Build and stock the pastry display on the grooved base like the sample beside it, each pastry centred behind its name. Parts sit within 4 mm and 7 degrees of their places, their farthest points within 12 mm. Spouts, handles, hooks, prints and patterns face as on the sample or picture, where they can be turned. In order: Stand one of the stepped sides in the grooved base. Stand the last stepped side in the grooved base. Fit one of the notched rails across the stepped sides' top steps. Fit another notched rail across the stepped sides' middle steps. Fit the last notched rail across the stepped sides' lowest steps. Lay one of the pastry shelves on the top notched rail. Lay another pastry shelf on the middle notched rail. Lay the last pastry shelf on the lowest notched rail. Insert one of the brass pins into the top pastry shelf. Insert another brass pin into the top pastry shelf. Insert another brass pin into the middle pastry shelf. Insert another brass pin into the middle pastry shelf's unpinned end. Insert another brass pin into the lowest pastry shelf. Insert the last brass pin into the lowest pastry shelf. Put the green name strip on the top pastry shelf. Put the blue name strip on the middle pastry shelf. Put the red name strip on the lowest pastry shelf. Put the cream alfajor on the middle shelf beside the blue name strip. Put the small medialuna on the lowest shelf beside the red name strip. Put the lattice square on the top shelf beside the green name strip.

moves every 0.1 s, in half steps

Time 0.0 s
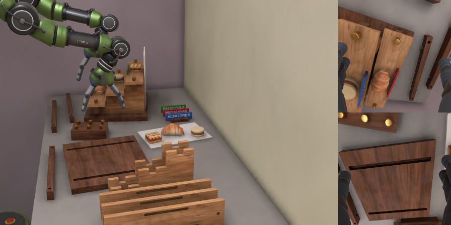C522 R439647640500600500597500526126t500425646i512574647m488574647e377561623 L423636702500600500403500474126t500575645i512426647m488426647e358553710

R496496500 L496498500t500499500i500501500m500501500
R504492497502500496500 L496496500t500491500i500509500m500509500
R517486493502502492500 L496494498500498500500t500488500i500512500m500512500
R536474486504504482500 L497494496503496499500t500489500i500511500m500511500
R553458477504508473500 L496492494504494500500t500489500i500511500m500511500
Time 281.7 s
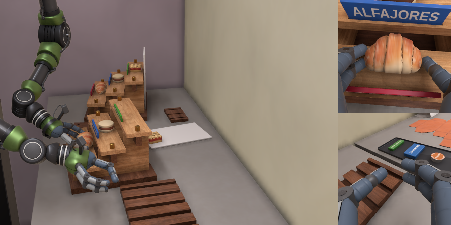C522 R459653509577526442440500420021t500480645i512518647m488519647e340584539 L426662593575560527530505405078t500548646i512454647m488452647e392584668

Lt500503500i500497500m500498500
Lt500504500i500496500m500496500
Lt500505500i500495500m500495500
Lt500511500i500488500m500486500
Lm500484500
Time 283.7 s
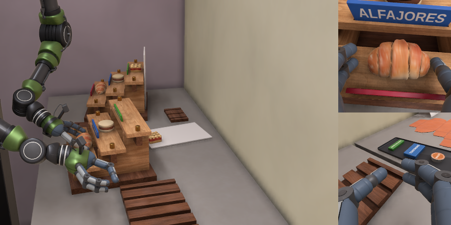C522 R459653509577526442440500420021t500480645i512518647m488519647e340584539 L426662595575560527530505405106t500562646i512439647m488439647e393584669

hold
hold
hold
L499488493
L498476486
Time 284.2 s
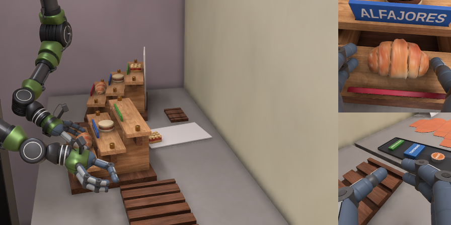C522 R459653509577526442440500420021t500480645i512518647m488519647e340584539 L425661595575560527531505405106t500562646i512439647m488439647e393584670

L494460486
L487446489
L491430500496494503500
L499418511491488505500
L516412530486478511500
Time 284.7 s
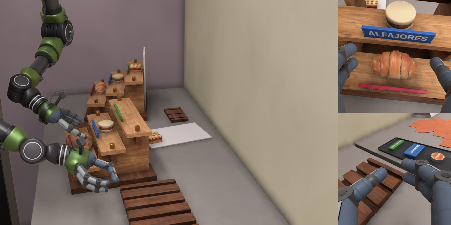C522 R459653509578526442440501420021t500480645i512518647m488519647e340584539 L424648594573563528534503406106t500562646i512439647m488439647e394583673

L530406544481472515500
L537400556477468520500
L537394560474466521500
L535394561473466518500
L535396561472468515500
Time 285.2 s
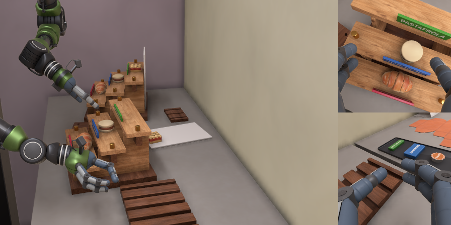C522 R459653509578526442440500420021t500480645i512518647m488519647e340584539 L431627606555578531556494417106t500562646i512439647m488439647e385577687

L535406560473466514500
L536416558472466511500
L538434554473464509500
L540448551474462507500
L543464548477460506500
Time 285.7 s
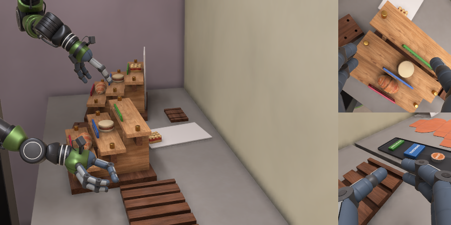C522 R459653509578526442440500420021t500480645i512518647m488519647e340584539 L439612618540588526576484437106t500562646i512439647m488439647e363572690

L544476546478460505500
L548484543480458504500
L550490544481458502500
L556494545481458502500
L559498547479458501500
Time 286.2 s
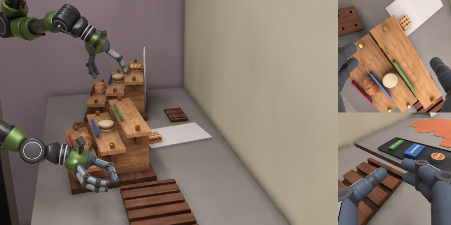C522 R459653509577526442440500420021t500480645i512518647m488519647e340584539 L450609627529593523592480466106t500562646i512439647m488439647e350574674

L567504546479458501500
L573512547479458501500
L585526546481458502500
L593542546480460504500
L601558543482462505500
